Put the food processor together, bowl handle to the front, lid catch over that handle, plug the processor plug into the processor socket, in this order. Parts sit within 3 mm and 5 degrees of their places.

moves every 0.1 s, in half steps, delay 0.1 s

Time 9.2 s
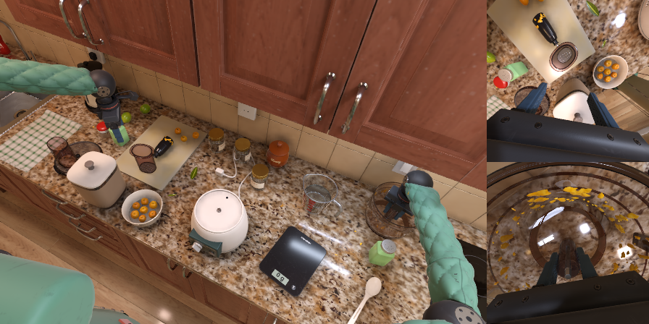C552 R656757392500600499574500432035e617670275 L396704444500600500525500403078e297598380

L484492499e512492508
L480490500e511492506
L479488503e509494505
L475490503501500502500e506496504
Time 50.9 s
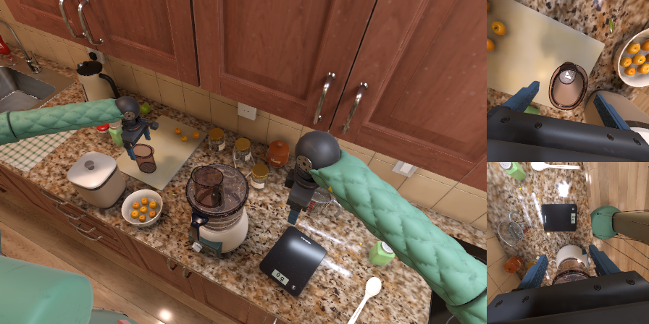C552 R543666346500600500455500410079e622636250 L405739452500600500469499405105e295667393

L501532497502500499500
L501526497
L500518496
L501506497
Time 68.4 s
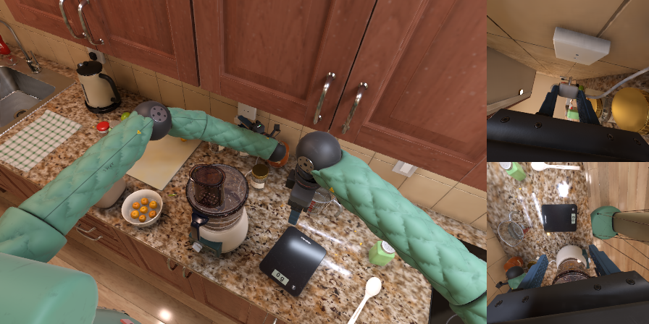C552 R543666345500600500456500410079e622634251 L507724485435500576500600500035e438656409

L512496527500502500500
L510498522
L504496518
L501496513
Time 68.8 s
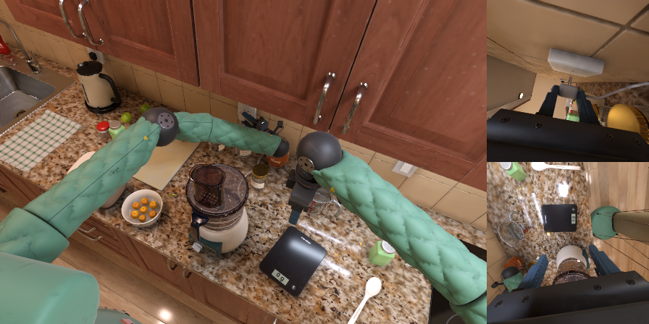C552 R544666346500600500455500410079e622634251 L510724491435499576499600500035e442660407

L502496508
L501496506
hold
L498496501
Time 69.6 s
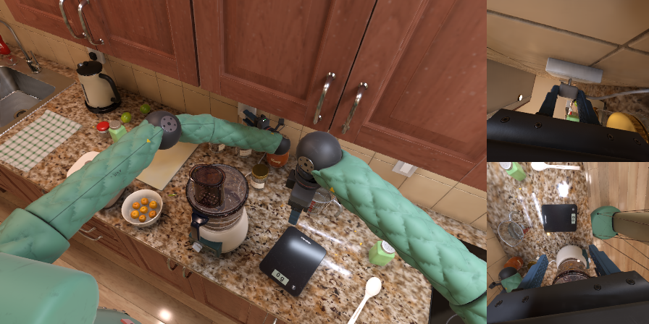C552 R543666346500600500455500410079e622634251 L511724494435500576500600500035e444661406

L504496514
L506496517502506499500
L506496517
L505496520
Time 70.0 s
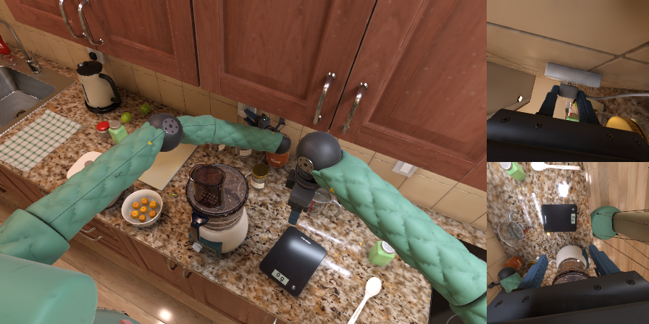C552 R543666345500600500456500410079e622634251 L513724495436500577500600500035e445663405

L503496516500506500500
hold
hold
L498496505502504499500e517512488
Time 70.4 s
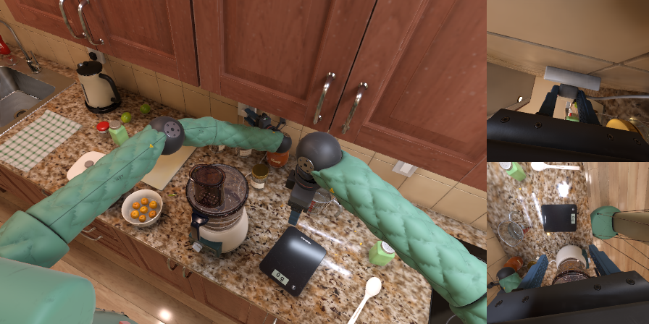C552 R543666345500600500456500410079e622635251 L513724496436500576500600500035e447665404

L495496498502502499500e517510490
L496496495
hold
hold
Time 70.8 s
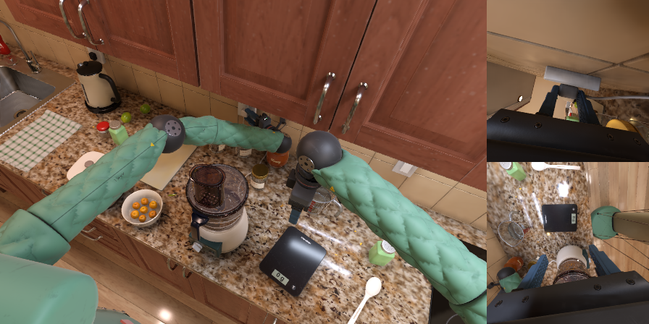C552 R544666346500600500455500410079e622634251 L513724496435499576500600501035e447663404

L494496496
hold
L496496495500500500500
hold
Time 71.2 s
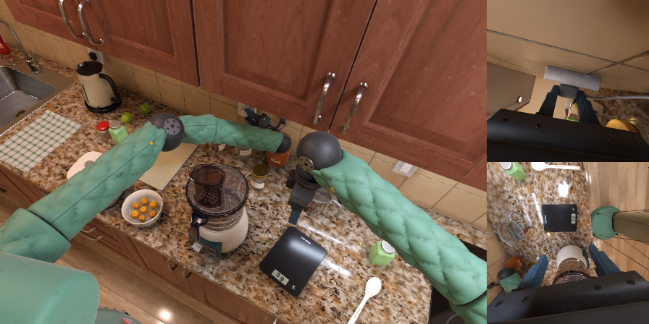C552 R544666346500600500455500410079e622634251 L513724496436499577500600501035e446662405

hold
L496496495500500500525
hold
hold
hold
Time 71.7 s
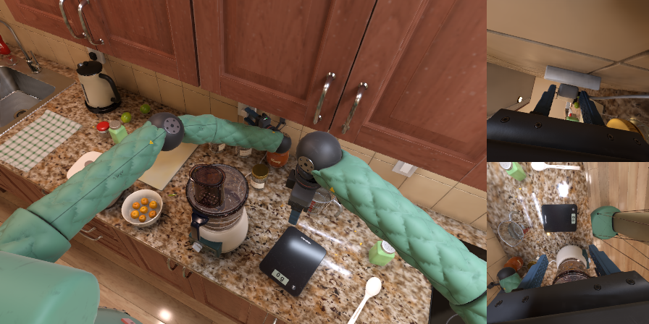C552 R543666345500600500455500410079e622634251 L513724496436500577500600500056e446662405

L494498496
L485498481
L476496462499500498500
L470490450496500491500
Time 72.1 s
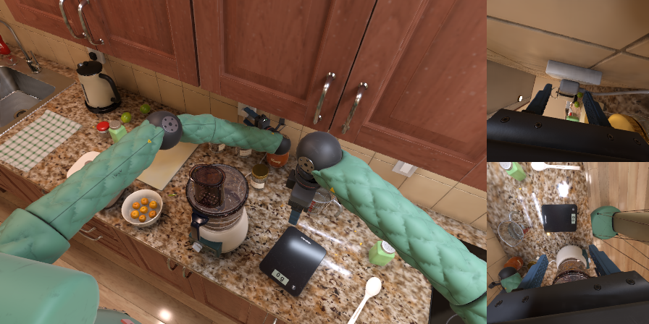C552 R544666346500600500456500410079e622634251 L511724493436500577500600500060e445661406

L471484445491498480500e466476518
L473478455483498464500
L482470466477498454500
L487472477477498455500
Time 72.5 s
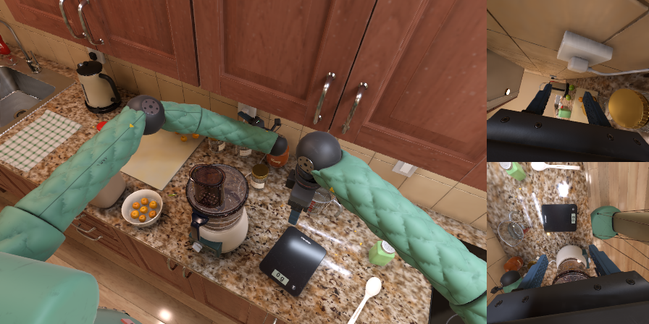C552 R543666345500600500456500410079e622634251 L506720483438519576519598491060e432652412

L493480485484500465500
L496490491492500482500
hold
hold
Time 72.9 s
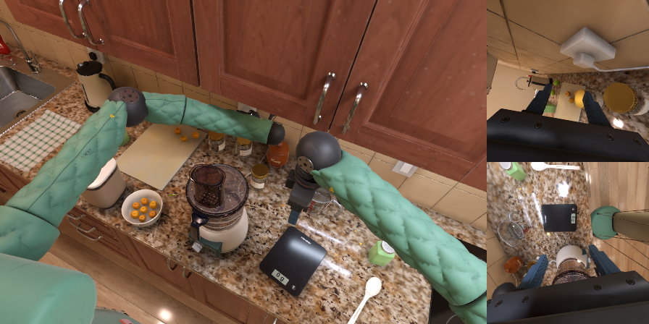C552 R543666346500600500455500410079e622635250 L506717480444538573538591481060e420648416

hold
hold
hold
L493494499
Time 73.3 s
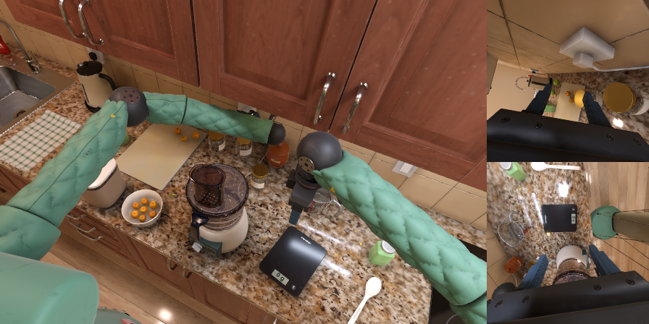C552 R544666346500600500455500410079e622635250 L506717480443538573538591482060e420648416

L493494499
hold
hold
L495514498497502493537e505516498
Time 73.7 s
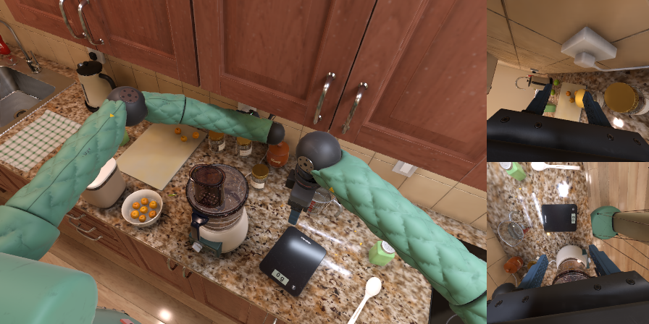C552 R543666346500600500456500410079e622634251 L505717480444538573538591482060e420648417

L491530495490506483500e485522505
L491538495481512469500e453528513
L496536495475518459500e433530517
L498536495469520452500e420534517
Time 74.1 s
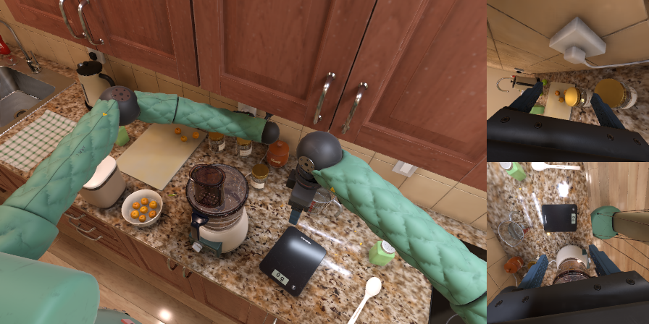C552 R544666346500600500456500410079e622634251 L505724480455553572550581470097e413650419

L501530493466520450500e421536514
L504532489462520451500
L505530491462520451500
L504532489461520454500
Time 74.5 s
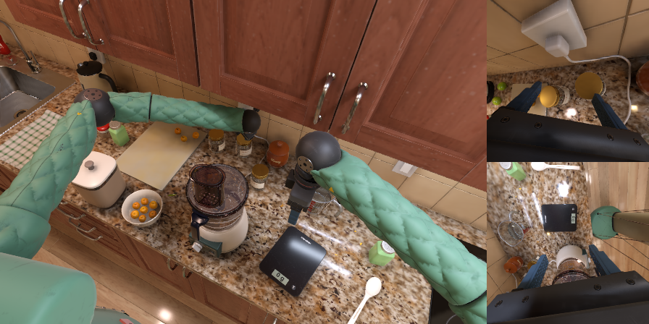C552 R543666345500600500455500410079e622635250 L506732478494583555568544442097e387658423

L504532489462520456500e437560498
L504536489463518458500e452558496
L503536492466516465500
L503534497478510477500
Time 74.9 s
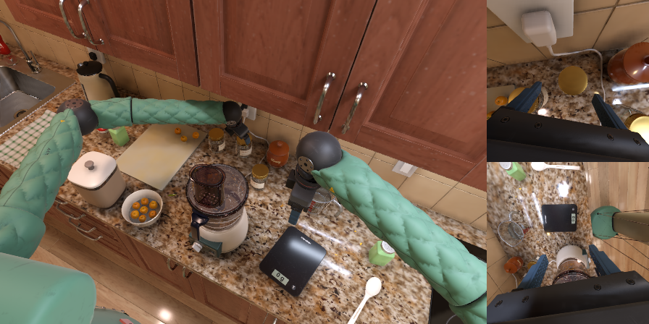C552 R543666346500600500455500410079e622635250 L507739476522592533568510427097e376666422

L504528500491504489500
L504516500
hold
hold
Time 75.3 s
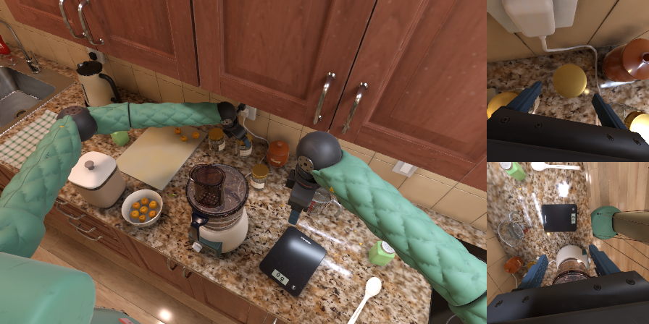C552 R543666346500600500456500410079e622635250 L508744477529592525566500425097e373673421

hold
L502514504
L509534509
L514550511
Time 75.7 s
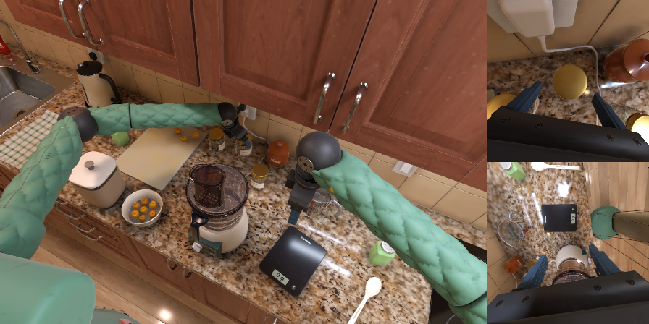C552 R543666345500600500456500410079e622635250 L509747477529592526566500425097e373673421

L515552513
L514548511e546530494
L511542510502502499500e544526495
L507530506
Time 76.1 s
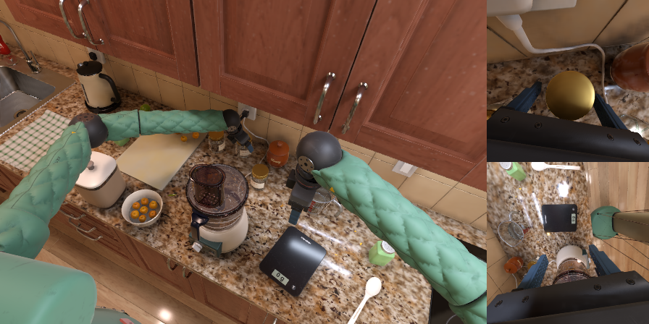C552 R544666346500600500455500410079e622635250 L512758480529592525566500425097e379679420

L503520503
L501508502
hold
hold
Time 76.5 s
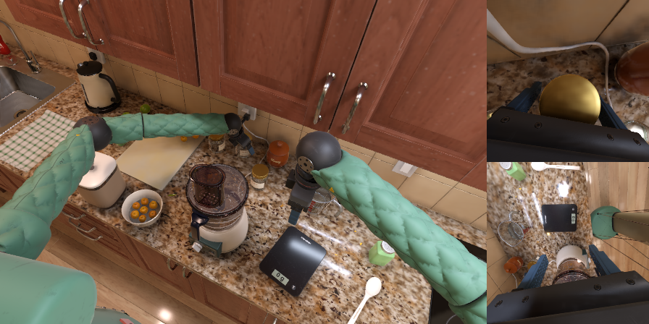C552 R543666346500600500456500410079e622635250 L514762481530592526565500424097e382682420

L497496499500500500494
hold
hold
L497496499500500500494
hold
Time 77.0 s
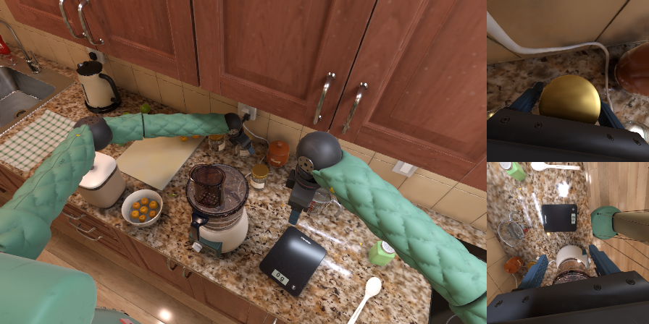C552 R543666346500600500455500410079e622635250 L514762481530592526565500424091e382682420

L497496497500500500494
hold
L497496499500500500494
hold
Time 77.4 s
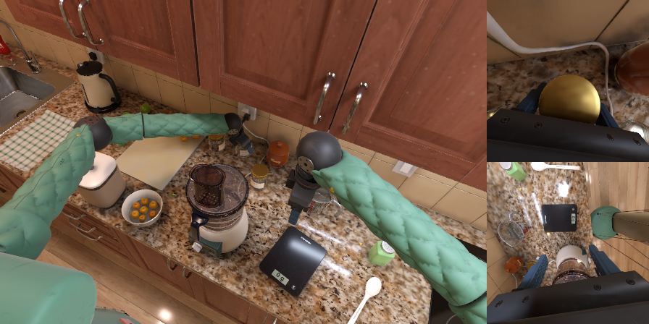C552 R543666346500600500455500410079e622635250 L514762481530592526565500424079e382682420

L497496499500500500494
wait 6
L499498498
hold
hold
hold
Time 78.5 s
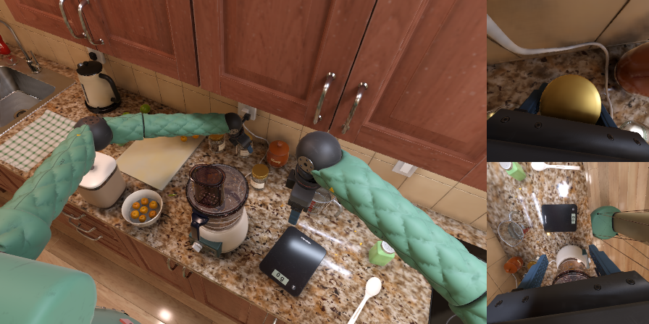C552 R543666345500600500456500410079e622635250 L514762481529592526565500424073e383682420

L499490498500496500500
L498484496500492500500
L495486494500482500500
L492492493500472500500
L493494490501466497500
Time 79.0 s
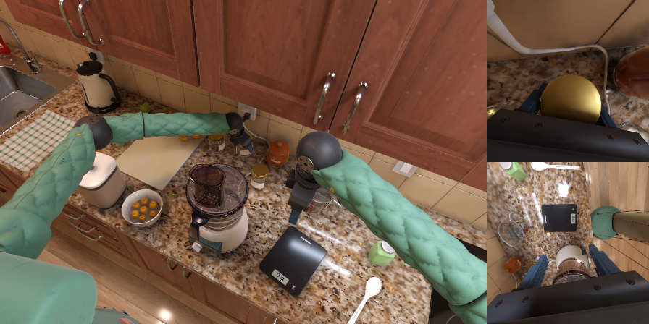C552 R544666346500600500455500410079e622635250 L514761481527592527570500429073e383681420

L494494487502466499500e526500499
L492496488500466500500
L495494489500466500500
L493498490500466500500
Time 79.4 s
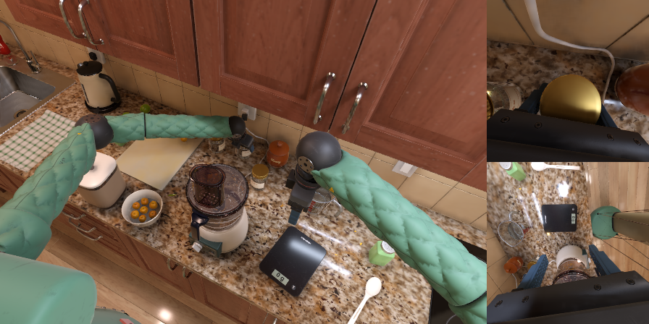C552 R543666345500600500455500410079e622635250 L513760479520592534586500449073e384680420

L492496488500464500500
L491496489500466500500
L492496488500466500500
L492496488500466500500e536504497
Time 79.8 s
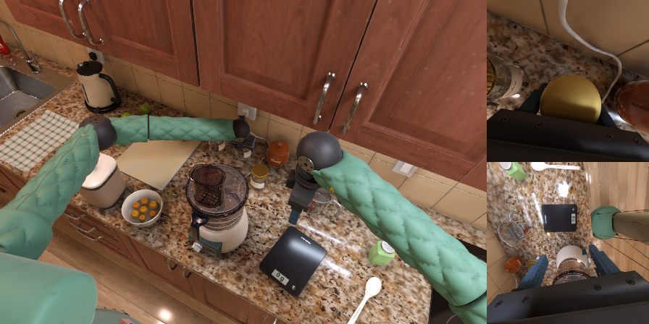C552 R543666346500600500455500410079e622635250 L512760477511592538596500473073e387681420

L494496487500468500500
L494498492500476500500
L496504495500486500500
L495506498
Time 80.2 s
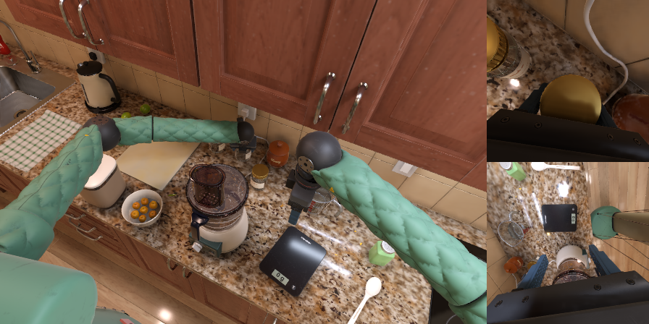C552 R543666345500600500456500410079e622635250 L511761475502592539600500495073e390682419

L497504497
L497500499
L497498499
hold
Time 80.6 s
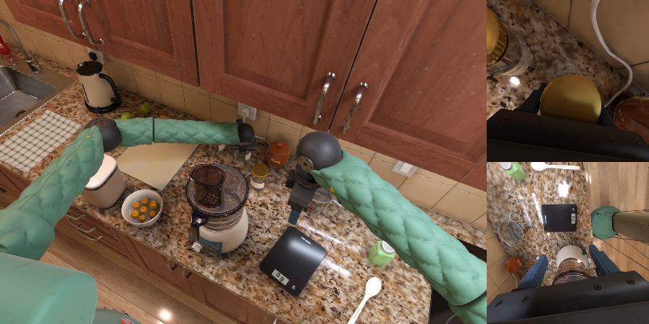C552 R543666346500600500456500410079e622635250 L511762475501592539600500497073e390682419

hold
L497498499500498500524
hold
hold
hold
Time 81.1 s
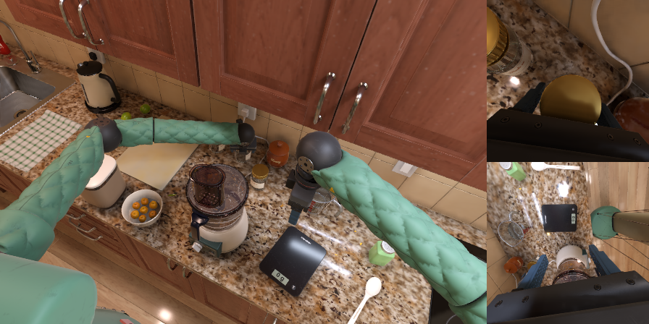C552 R543666345500600500455500410079e622635250 L511762475501592539600500498095e390683419

hold
hold
L498488495
L497474488
L496458482
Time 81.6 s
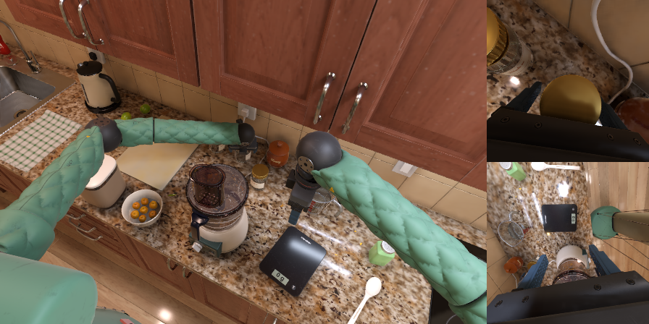C552 R543666346500600500456500410079e622635250 L511762474501592539600500498097e390682419

L496448477
L498444477e503478503
L497442475e506476504
L497446479e508480503
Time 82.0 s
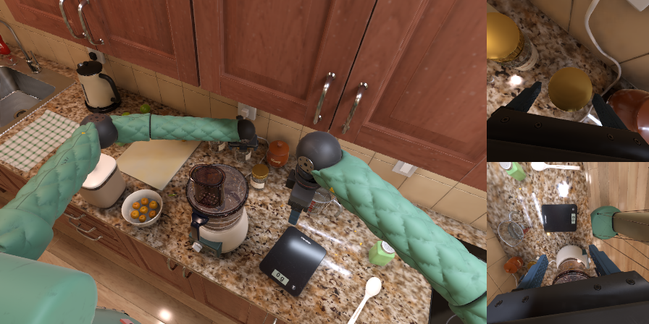C552 R543666345500600500456500410079e622635250 L511750470501592540600500498097e387676421

L498458481
L499468487
L497484493
L495494498
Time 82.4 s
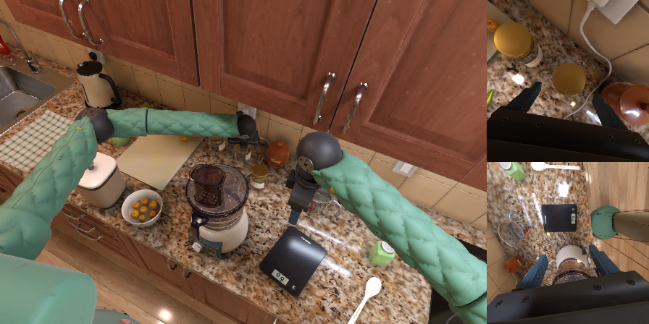C552 R543666345500600500455500410079e622635250 L511743466501592540600500498097e386673421

hold
hold
hold
hold
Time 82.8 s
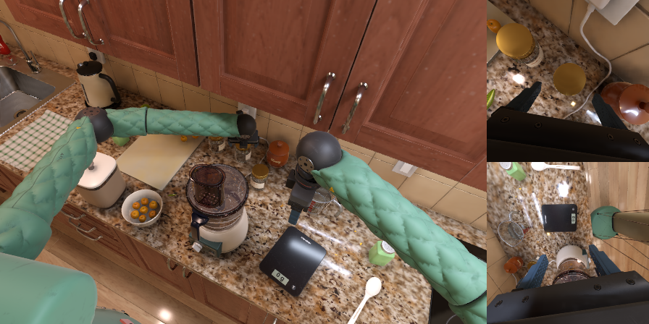C552 R543666346500600500456500410079e622635250 L511743466501592539600500498097e386673421

hold
hold
hold
hold
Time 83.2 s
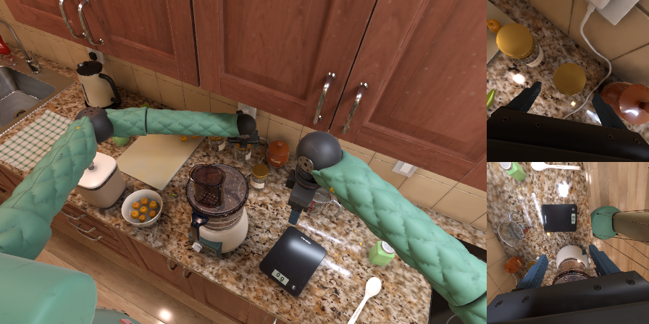C552 R543666345500600500455500410079e622635250 L511743466501592539600500498097e386673421

done
